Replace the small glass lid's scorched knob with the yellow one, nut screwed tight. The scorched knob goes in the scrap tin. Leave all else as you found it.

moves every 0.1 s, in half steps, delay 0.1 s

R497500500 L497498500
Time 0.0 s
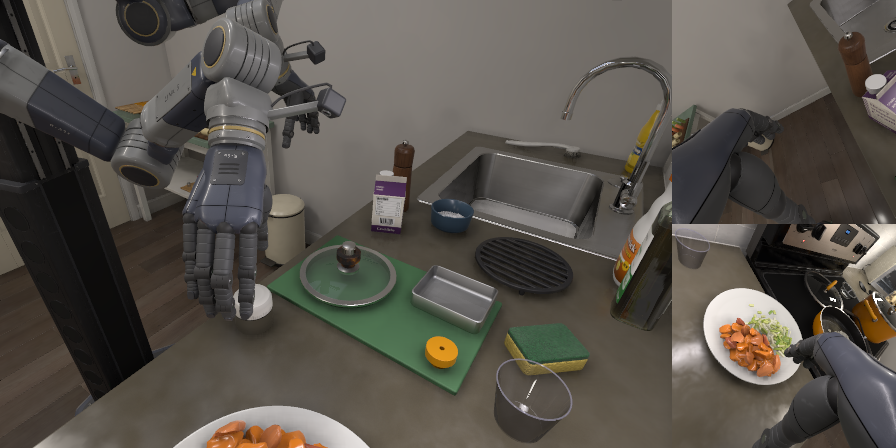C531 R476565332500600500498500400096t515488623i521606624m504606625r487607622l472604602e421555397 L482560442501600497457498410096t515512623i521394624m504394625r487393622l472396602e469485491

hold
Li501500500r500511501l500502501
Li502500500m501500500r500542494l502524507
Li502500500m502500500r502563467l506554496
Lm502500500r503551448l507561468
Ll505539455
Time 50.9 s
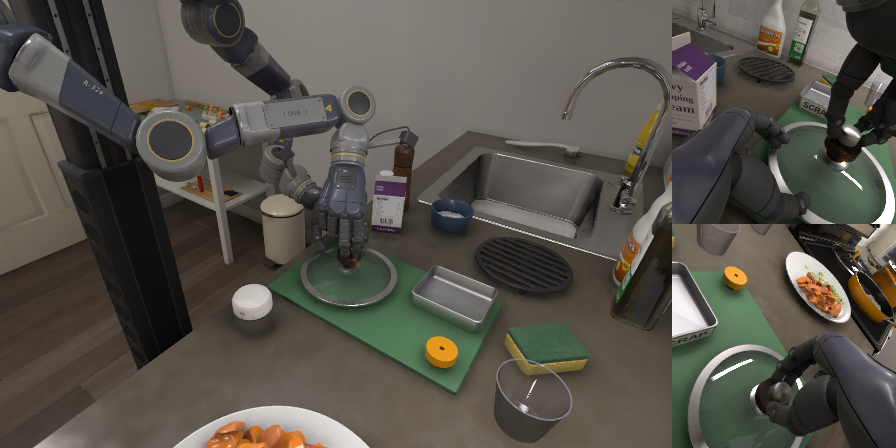C531 R507592386500600500489500401022t515527625i525562626m507566625r490540566l478539560e438548383 L503604405515561422401509487062t519490624i523414625m509413625r490459564l479461558e469559516

R497500500500476500500t501509498i499498499m500497499r500500498l501501498
R497500500500456500500r500500497
R497500500500436500500i499495499m500497499l501501497
R496500499500416500500t499508498i499495498m500496499r500500497e453542433
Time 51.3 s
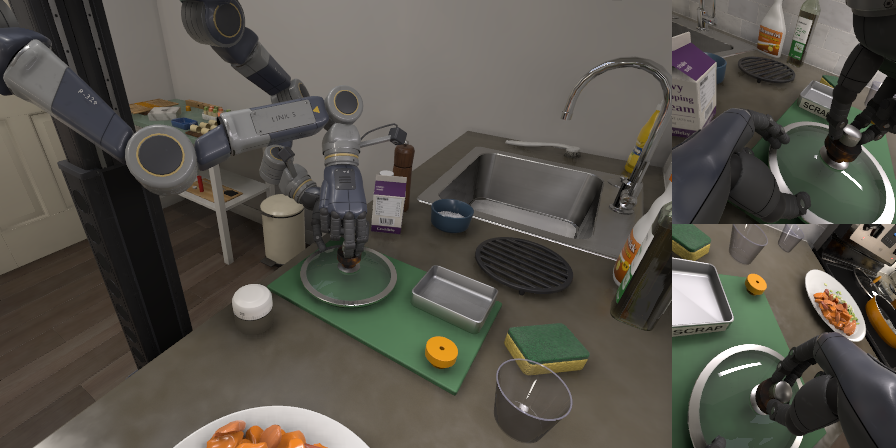C531 R507592387500600500513500401019t516530624i524562625m507565625r490541564l479540558e435552380 L503604405515561422401508487062t519490624i523414625m509413625r490459564l479461558e469559516

R496500499500402500500t499509498i499494498r500500497l500500498
R496500499500396500500t499511497i499494498m499495498r500500497l500500498
R496500499500394500500t499513497r500500497l500500498e437530431
R496500499501394498500t499514496i499493498m500494498l500501498
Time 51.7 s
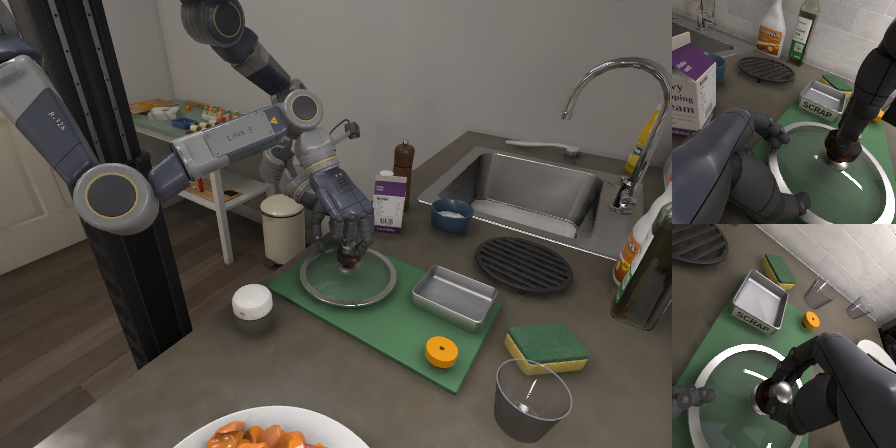C531 R507592387500600500582500443018t516530624i524562625m506564625r490540560l479540555e420562361 L503604405515561422401508487062t519490624i523414625m509413625r490459564l479461558e469559516

R496500499501396498500r500501497l500501498
R497500498500398500500t498513496i499492498m500493498l500501498e465494447
R498500499500398500500l500501498
R500500497503398500500m500492497r499501498l500501498
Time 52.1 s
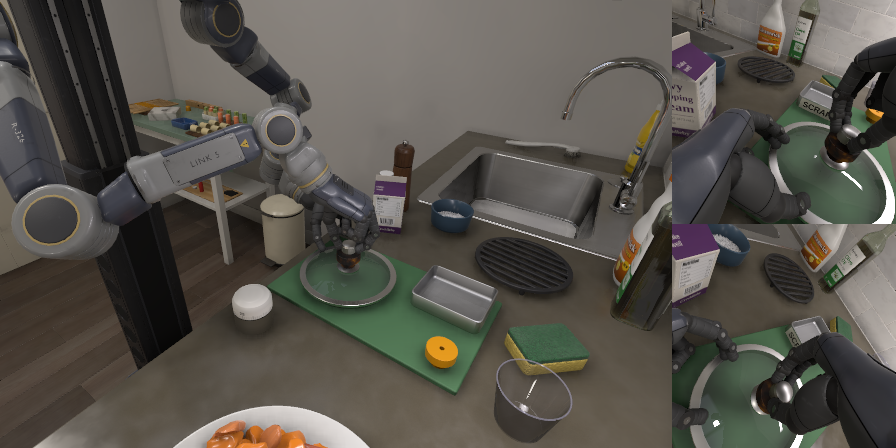C531 R506592387500600499598500517017t515531624i524561625m506565625r490541558l478541552e413561350 L503604405515561422401508487062t519491624i523414625m509413625r490459564l479461558e469559516

R500500497503400500500
R500500497502400501500
R500500497502400501500
R501500498502400501500
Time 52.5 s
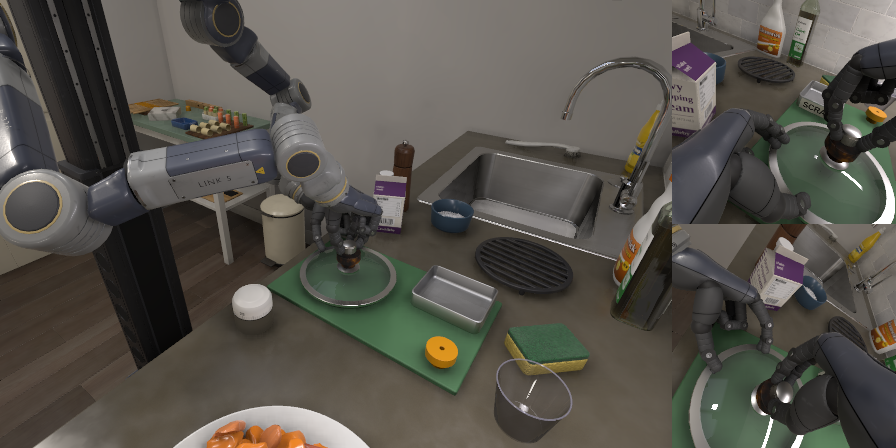C531 R506592387500600499560501580017t515531624i524560625m507565625r490542556l478542551e419553347 L503604405515561422401509487062t519491624i523414625m509413625r490459564l479461558e469559516

R501500498500398500500
R500500500501410498500
R502498501501430498500
R500498503500454500500t500514496i498495498m499493498r500501500
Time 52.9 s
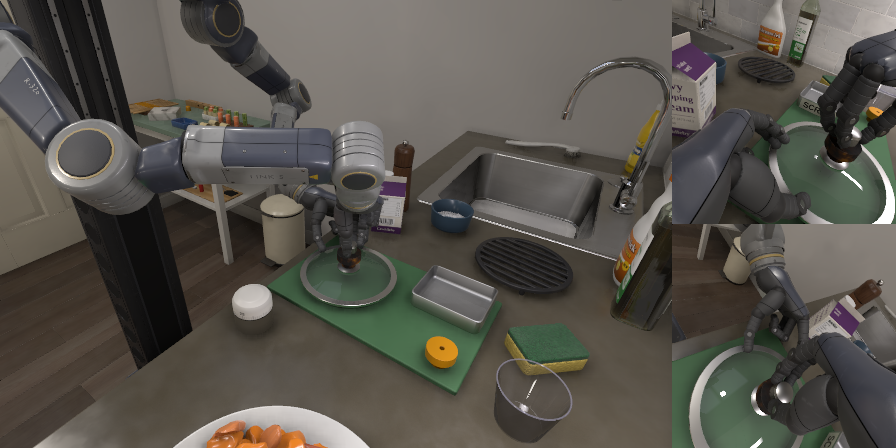C531 R506592386500600500505500600017t515530624i524560625m507564625r490542556l478542551e431543352 L503604405515561422401509487062t519490624i523414625m509413625r490459564l479461558e469559516

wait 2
R499498502500500500500
Rt499514496m500494497
Rt500507498i500498499m500497499
Rt500499500i500501500m500501500
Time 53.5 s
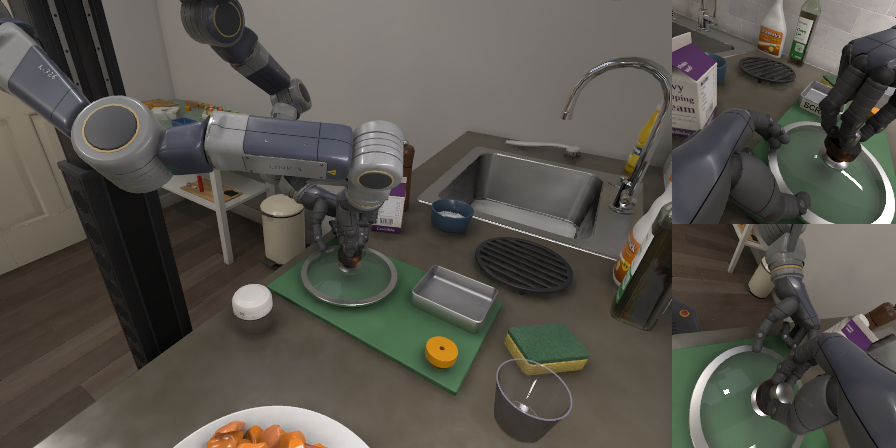C531 R506592386500600500490500600017t515530624i523560625m506564625r490543556l478542551e437538357 L503604405516561422401509487062t519490624i523414625m509413625r490459564l479461558e469559517

R499498502500502500500t500498500i500502500m500502500
Rt500498500i500503500m500503500
R498500499500508500500t500497500i500504500m500504500
R498500499500520500500t500496500i500507500m500504500r500499502l500499502
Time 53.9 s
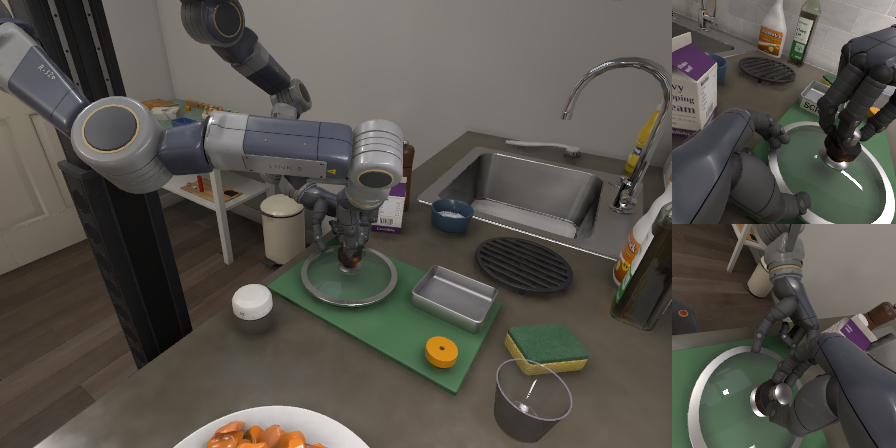C531 R506591387500600500493500600024t515526624i524563625m506567625r490543556l478542551e436538357 L503604405516561422401509487062t519490624i523414625m509413625r490459564l479461558e469559516

R498502499500538500500t500496500i500506500r500497504l501498503
R497502498500556500500t500498500i500505500m501502500r500498506l501498506e452542457
R497500498500574500500r500499504l500499503
R498498499500592500500l500500502
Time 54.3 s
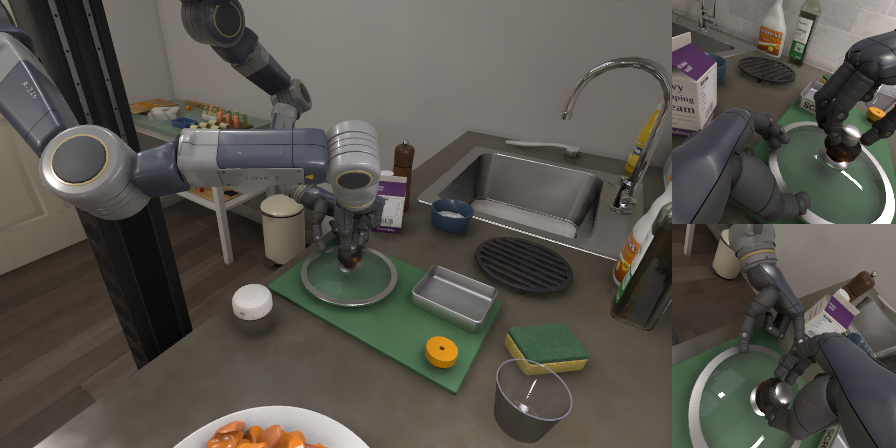C531 R506592387500600499533501594032t515523624i524570625m506570625r490540562l478540556e426547349 L503604405515561422401509487062t519490624i523414625m509413625r490459564l479461558e469559517

R499498502501600498500r500500502l500500502
R499498502501600498500
R499498502503598500500r500500502
R500498503502596501500r500500502l501500502
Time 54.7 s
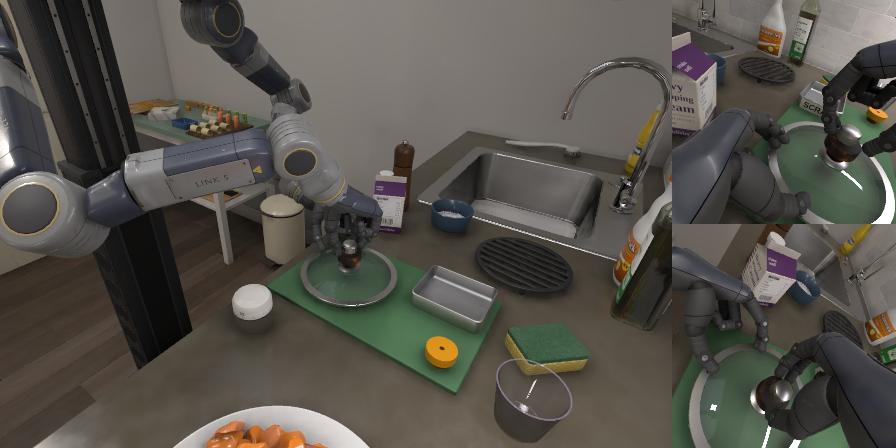C531 R506592387500600500588500547033t515523624i524570625m506571625r490540564l478540558e413558347 L503604405515561422401509487062t519490624i523414625m509413625r490459564l479461558e469559516

R502500501500598500500r500500502
R502500501500602500500e514514535
R500500500500604500500r500500501
R501500498499606502500
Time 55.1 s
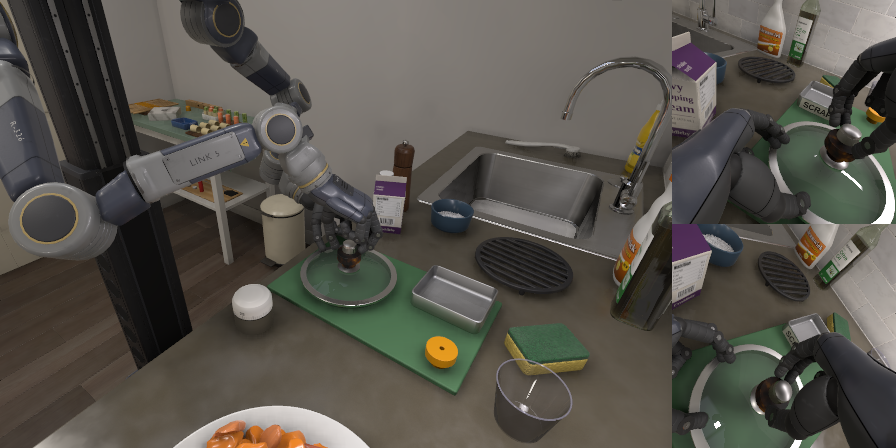C531 R506591387501600501599500484033t515523624i524570625m506571625r490540566l479540559e413562352 L503604405515561422401509487062t519490624i523414625m509413625r490459564l479461558e469559516

R501500498499608502500
R501500498499608502500e567470567
R501500498499606502500
R501498498499606502500
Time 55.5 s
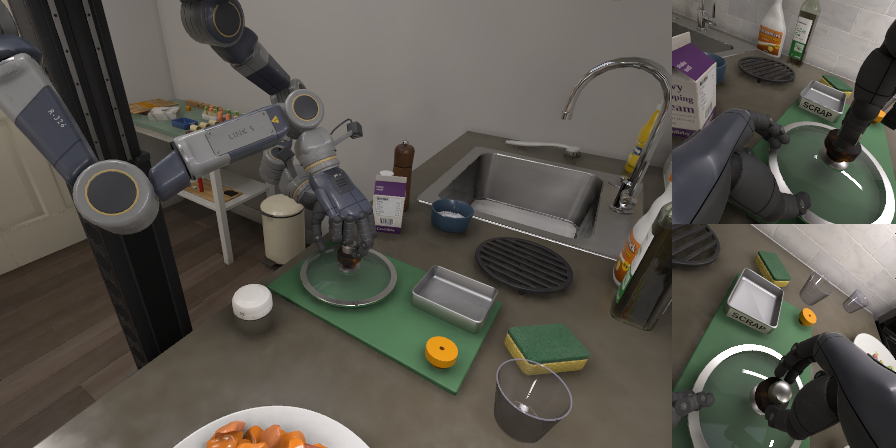C531 R507592386501600501558500418033t515523624i524570625m506571625r490540566l479540560e424559364 L503604405515561422401508487062t519490624i523414625m509413625r490459564l479461558e469559516

R498500499499600502500
R497500500499582502500
R497498500500556500500
R498498499500528500500
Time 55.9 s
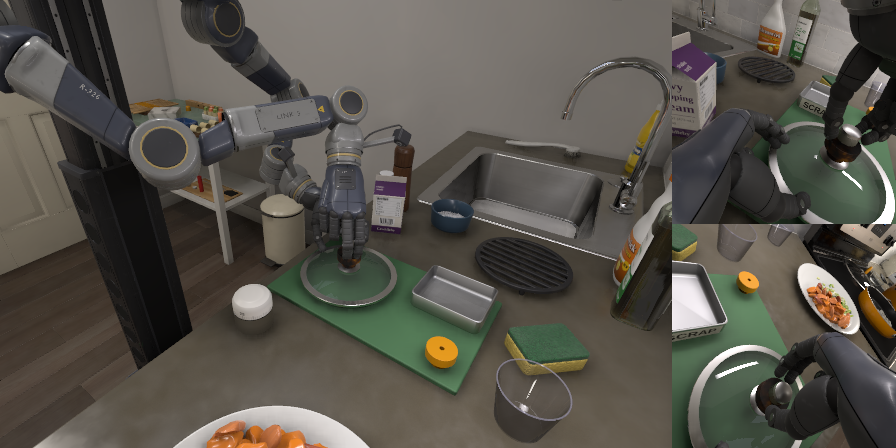C531 R507592386500600500494500400033t515523624i524570625m506571625r490540566l479540560e437549381 L503604405515561422401508487062t519490624i523414625m509413625r490459564l479461558e469559516

hold
hold
R497500498t500502500m500499500
R497500498502498501500t500505500i500497500m500496500
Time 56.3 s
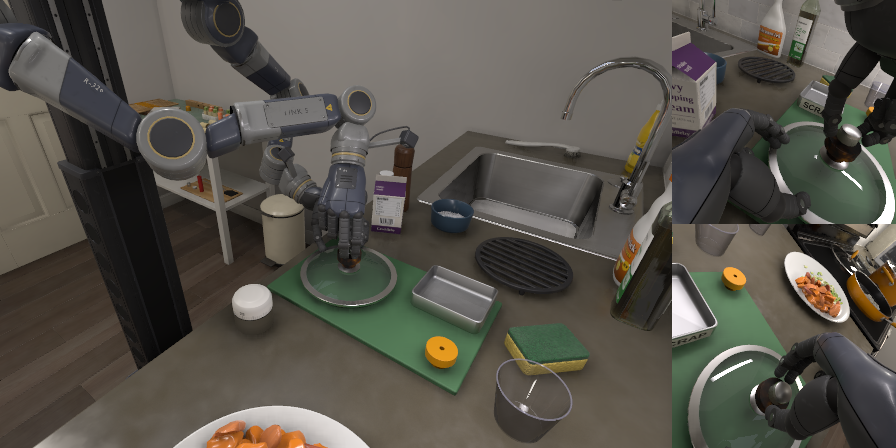C531 R507592386500600500487500401033t515523624i524570625m506571625r490540566l479540560e439547384 L503604405515561422401508487062t519490624i523414625m509413625r490459564l479461558e469559516

Rt500505500
Rt500505500i500496500m500496500
Rt500504500i500496500m500496500
R497500500500498500500t500499500m500496500
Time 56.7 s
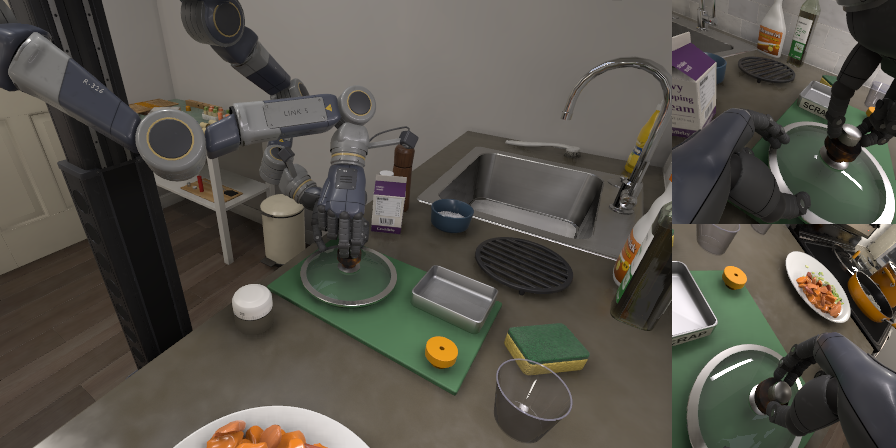C531 R507592386500600501488501401023t515528625i524566625m506565625r490540566l479540560e439547383 L503604405515561422401508487062t519490624i523414625m509413625r490459564l479461558e469559516

Ri500496500m500495500
R497500498500496500500i500496501m500501500
R498500499500488500500m500501500
R497500500500474500500i500495500
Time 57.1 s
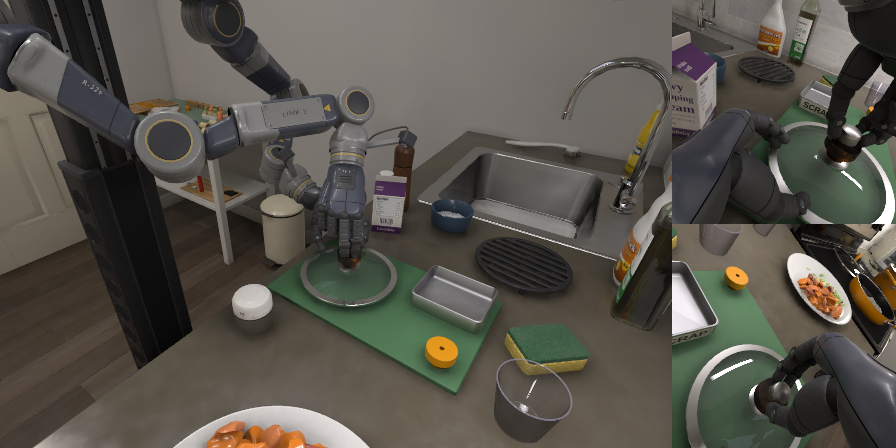C531 R507592386500600500492500400023t515526625i524562626m507565625r490540566l479540560e438548382 L503604405515561422401508487062t519490624i523414625m509413625r490459564l479461558e469559516

R497500500500456500500t500505499i500498499m500497499e478526459
R497500500501436498500t501509498i499496498m500495498r500500498l500500498
R497500500501416498500r500500497
R496498499500404500500t500508498i499495498l500500497
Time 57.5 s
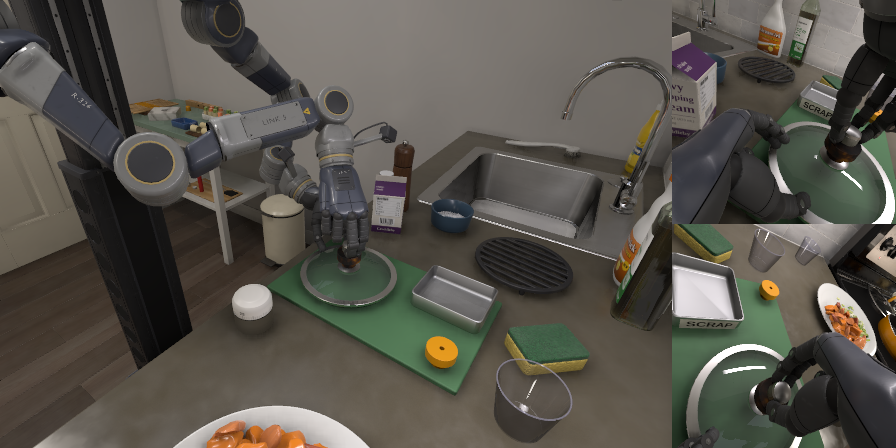C531 R507592386500600501538501407020t516528624i524562625m507563625r490540564l479540558e430556371 L503604405515561422401508487062t519490624i523414625m509413625r490459564l479461558e469559516

R496498499500398500500t499509498i499494498m500496499r500500497
R497500500500394500500t498510498i499493498m499495499r500500497l501501498e438526429
R496498502501394498500t498511497i499492498m499494498l501501498
R494498501501396498500t499513497r500500497l501501498
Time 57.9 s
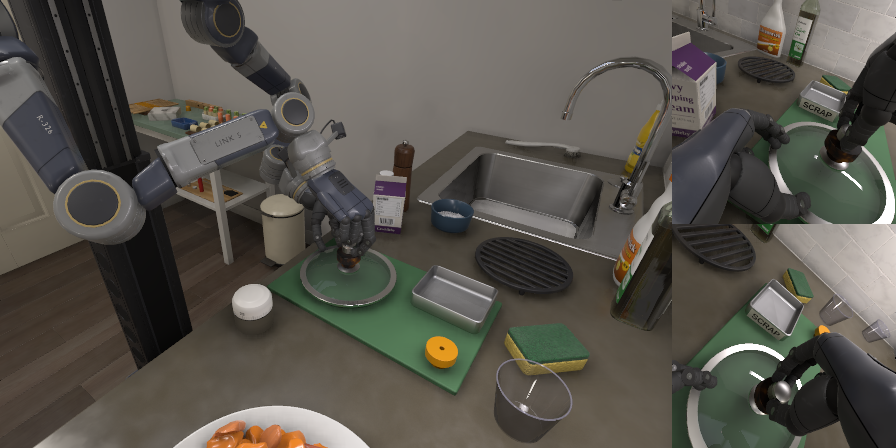C531 R507592387499600500588500452019t516529624i524562625m506563625r490540561l479540556e421561360 L503604405515561422401508487062t518491624i523414625m509413625r490459564l479461558e469559516

R496500499501398498500t499514496i498491497m500492497l500500498e464494448
R498500499502398501500r500501497l500500498
R498500499502400501500l500500498
R498498499503404500500r500501498l500501498
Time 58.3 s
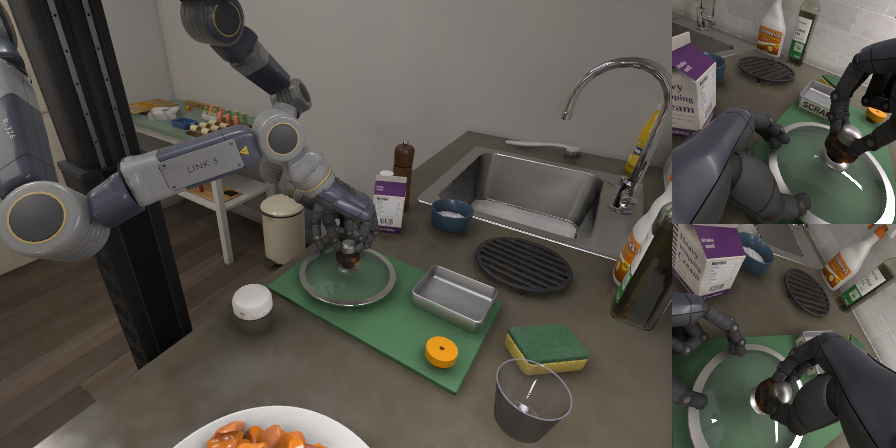C531 R506592387499600500593501536018t515530624i523561625m506564625r490541558l479541553e413558347 L503604405515561422401508487062t518491624i523414625m509414625r490459564l479461558e469559516

R500498497503404500500
R500500497500402500500
R500500497500398500500i499492498r500501499
R498500499500396500500
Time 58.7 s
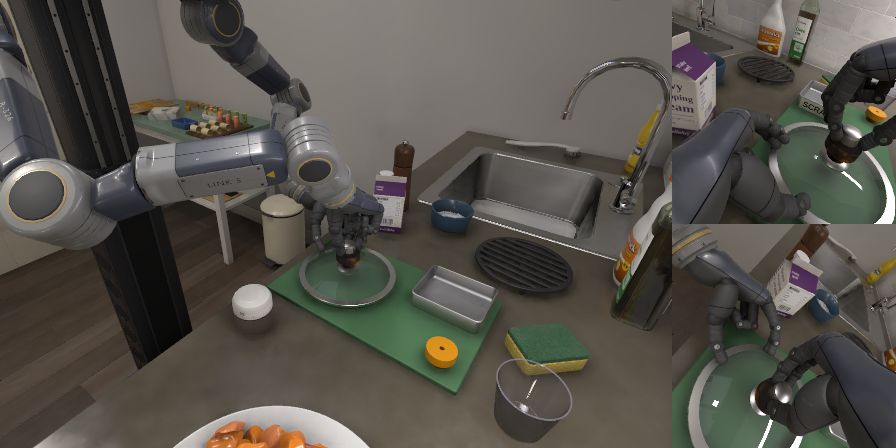C531 R506592386499600500545501589018t515529624i523561625m506563625r490541557l478541552e423549347 L503604405515561422401508487062t518491624i523414625m509414625r490459564l479461558e469559516

R498498499501408498500
R500498500501428498500r499501499l500500499
R499498502500454500500t500512497i499494498m500493498
R499498502500480500500t499510497i499495498m500494498
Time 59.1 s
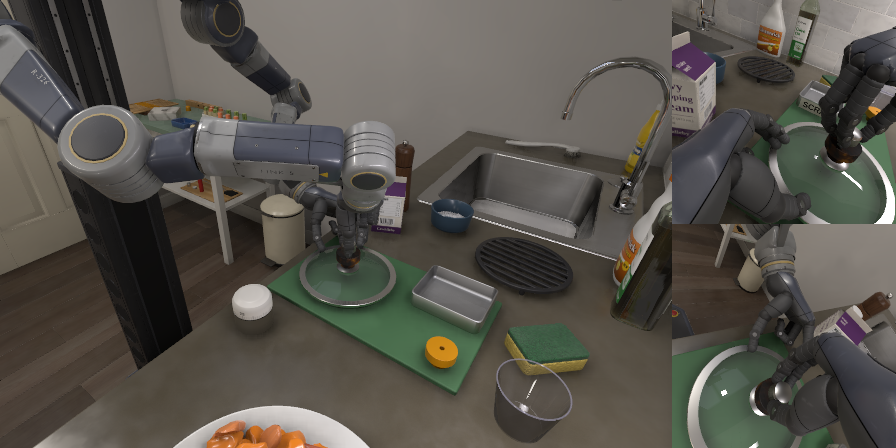C531 R506591386500600500493500600018t515529624i524561625m506563625r490542556l478542551e436538356 L503604405515561422401508487062t518491624i523414625m509414625r490459564l479461558e469559516

Rt500512496i499494498r500501500
Rt499511497i499496499m500495498
Rt499510498m500496498
Rt500505499i500498499m500498499
Rt501500500i500500499m500500501r500499500
R498500499500502500500t500498500i500501500m500501500
Rt500497500i500503500m500503500
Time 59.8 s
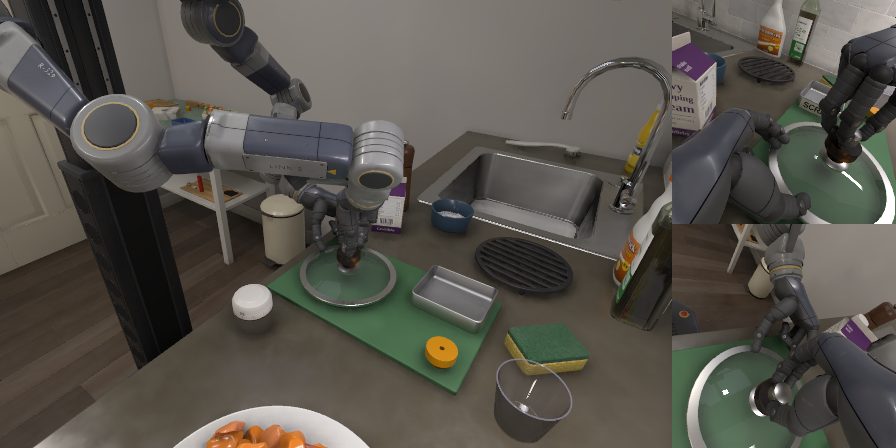C531 R506591387500600500491500600021t515527624i524562625m506563626r490543556l478542551e437537357 L503604405515561422401508487062t518491624i523414625m509414625r490459564l479461558e469559516

R498500499500508500500t500496499i500504500m500504499
R497500500500520500500t500496500i500508500m500506500r500499502l500499502
R497500498500536500500t500498500i500506500r500499504l501498505
R497500498500556500500l500499504e452540454
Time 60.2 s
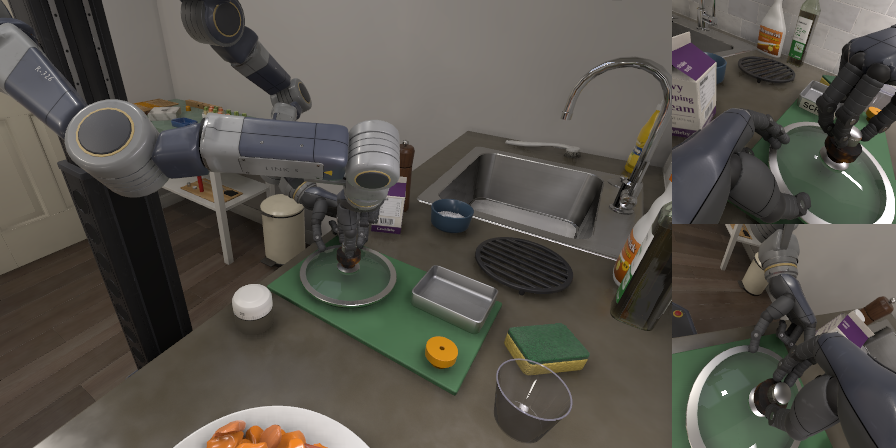C531 R506591387500600500498500600029t515523624i524566625m506568625r490542556l478541551e435539355 L503604405515561422401508487062t518491624i523414625m509414625r490459564l479461558e469559516

R498500499500576500500t500501500r500499506
R497500500500592500500l500500502
R499498502500600500500r500499504
R499498502500600500500r500500502
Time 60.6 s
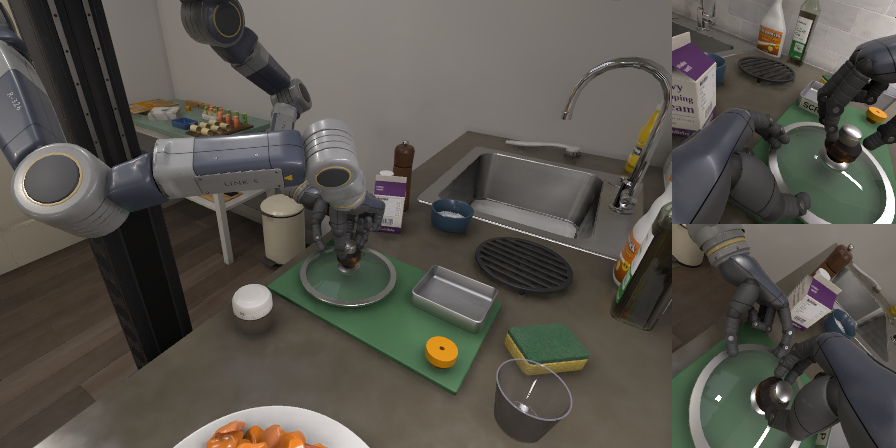C531 R506592386500600500550501587032t515523624i524570625m506570625r490540563l478540555e422550346 L503604405515561422401508487062t518491624i523414625m509414625r490459564l479461558e469559517

R500498503501598498500r500500502l501500502
R500498503501596498500r500500502
R500500503502596501500
R502500501500602503500l500500502
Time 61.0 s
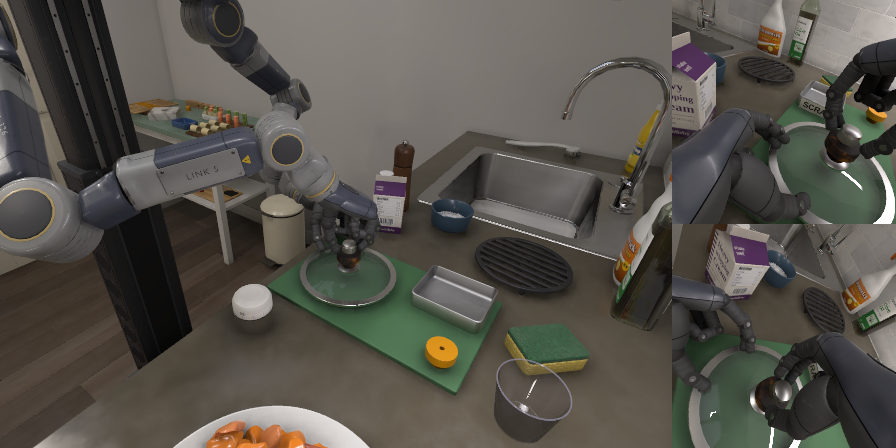C531 R506591386500600500595500531032t515523624i524570625m506570625r490540565l479540558e412559346 L503604405515561422401508487062t518491624i523414625m509413625r490459564l479461558e469559516

R501500498499606502500e536506546
R501500498497606500500
R501500498499606502500l500499500
R501500498499608502500e565472570
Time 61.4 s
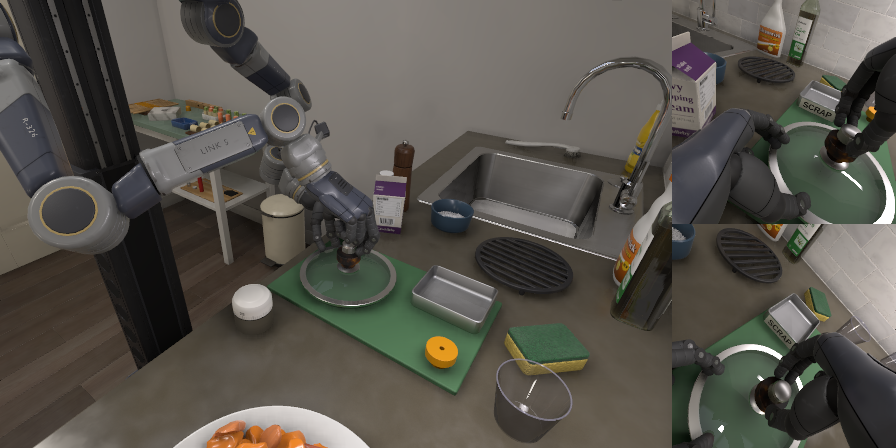C531 R506591387500600501590500456032t515523624i524570625m506570625r490540566l478540559e418561356 L503604405515561422401508487062t518491624i523414625m509413625r490459564l479461558e469559516

R501500498499608502500
R501500498499606502500
R498500499499600502500
R497498500499582502500
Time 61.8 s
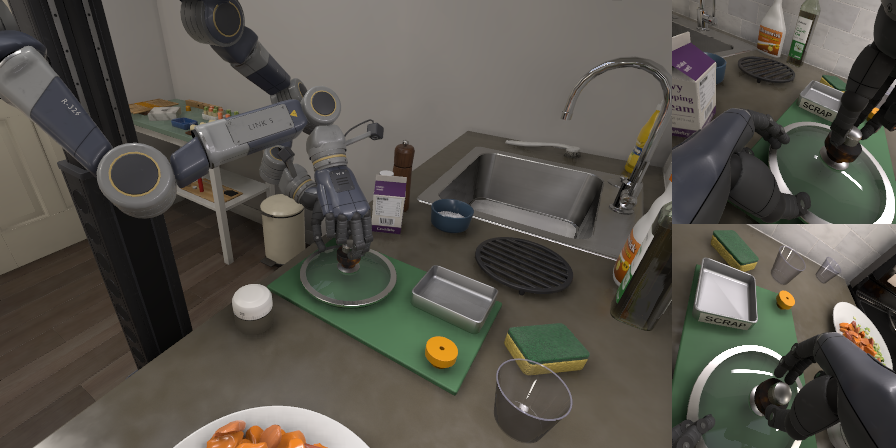C531 R507592386501600501522501402032t515523624i524570625m506570625r490540566l478539559e435552376 L503604405515561422401508487062t518491624i523414625m509413625r490459564l479461558e469559516

R497498500499556502500
R498500499500528500500
hold
hold
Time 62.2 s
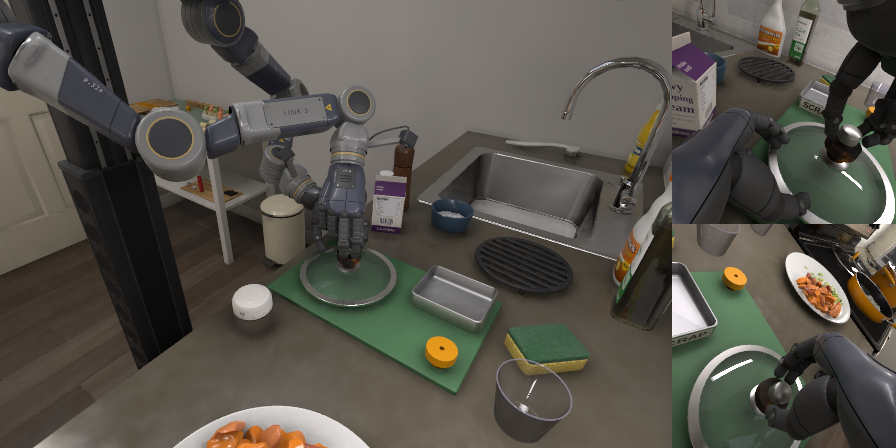C531 R507592386500600500486500401032t515523624i524570625m506570625r490540566l478539559e439547383 L503604405515561422401508487062t518491624i523414625m509413625r490459564l479461558e469559516

R497498500t500501500i500499500m500498500
R497498500499498502500t500505500i500496500m500495500
hold
Rt500504500i500496500m500495500
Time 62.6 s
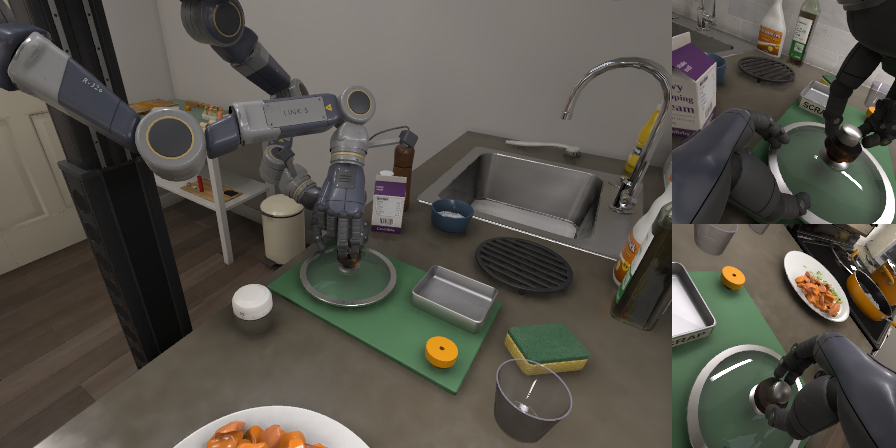C531 R507591386500600500487500401027t515526624i524568625m506567625r490540566l478539559e439546383 L503604405515561422401508487062t518491624i523414625m509413625r490459564l479461558e469559516

R498500499500498500500t500504500i500496500m500495500
Rt500499500i500496500m500495500
Ri500496500m500500499
R497500500500496500500i500495500
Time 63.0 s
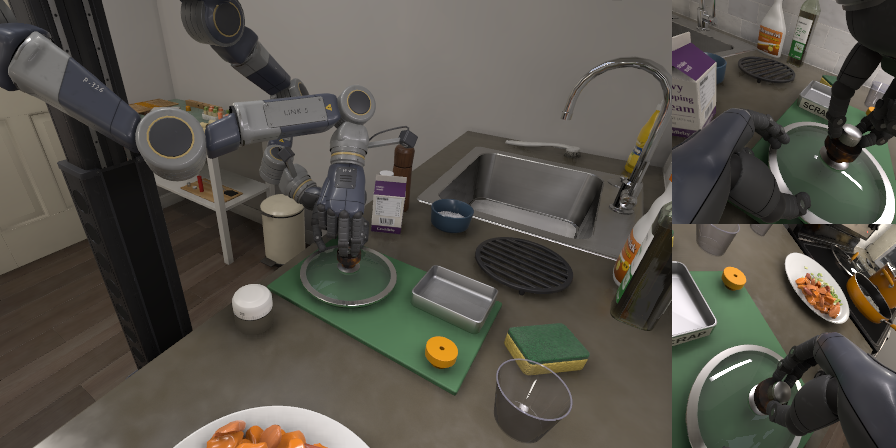C531 R507591386500600500488500401021t515528625i524564625m506564626r490540566l478539559e439547383 L503604405515561422401508487062t518491624i523414625m509413625r490459564l479461558e469559516

R497500500500486500500t500502500i499500500m500498499
R497500500502474501500t500507499i499498499m500495499r500500499
R497500500502456501500t501512497i499495498m500492498r500500497l501501498e480524460
R497500500501438498500i499494498
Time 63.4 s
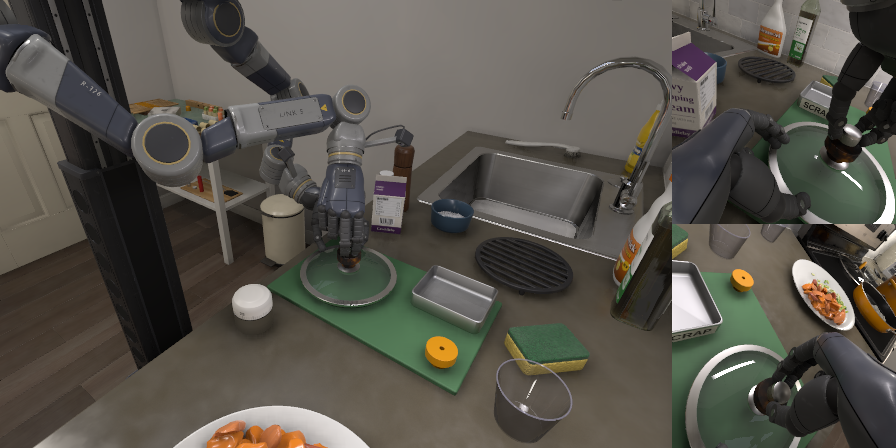C531 R507591386499600500503500400021t516528624i523563626m506563625r490540566l478539559e436550378 L503604405515561422401508487062t518491624i523414625m509413625r490459564l479461558e469559516

R497500500501418498500t500510497m500494498r500500497l501501497
R497500500500402500500t498510497r500500497
R497500500500396500500r500500497l500500498e440532423
R496500502502394501500t498511497i500494498m500494498r500500497l500500498
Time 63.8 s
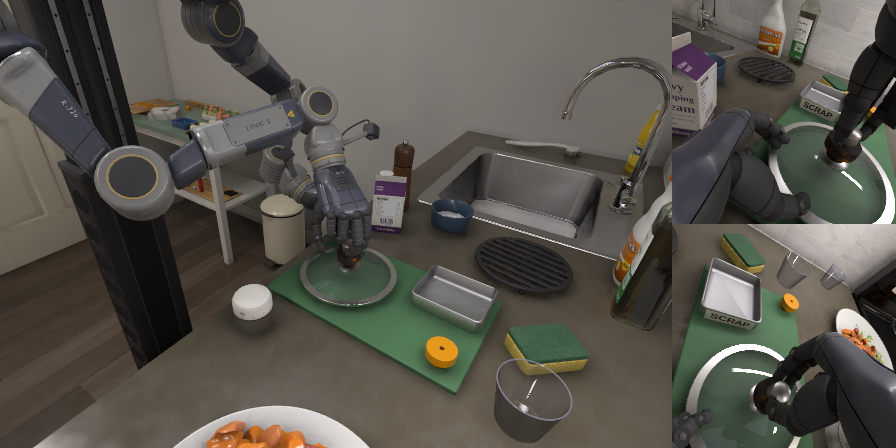C531 R507591386500600500554500416019t517528624i523563625m506562625r490540562l479540556e428557367 L503604405515561422401508487062t518491624i523414625m509413625r490459564l479461558e469559516

R494500501502394501500t498512497i499493498m500493497r500500497l500500498
R494500501503396500500t499513497i499492498m500492497l500501498e450508440
R494500501503398500500t499514496m500491496r500501497l500501498
R496500499503398500500l500501498
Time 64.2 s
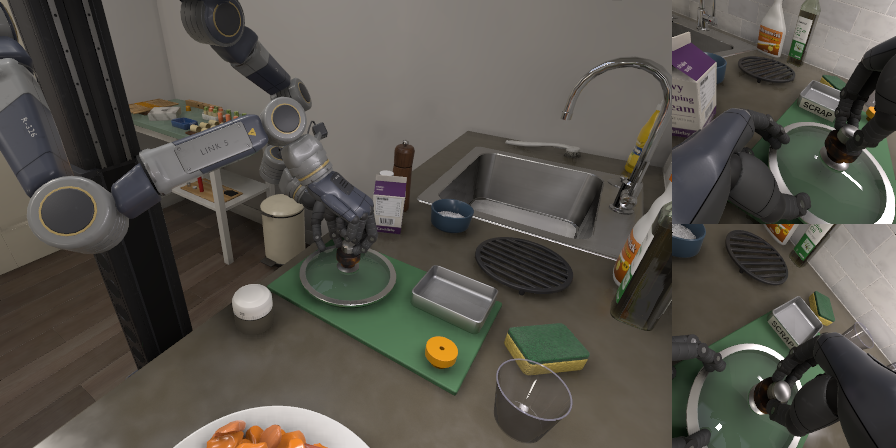C531 R506591387499600500598501479019t516529624i524563625m506563625r490540559l479540554e416561353 L503604405515561422401508487062t518491624i523414625m509414625r490459564l479461558e469559517

R497500500502400501500l500501498
R498500499502404501500
R498500499502404501500r499501499
R498500499502400501500
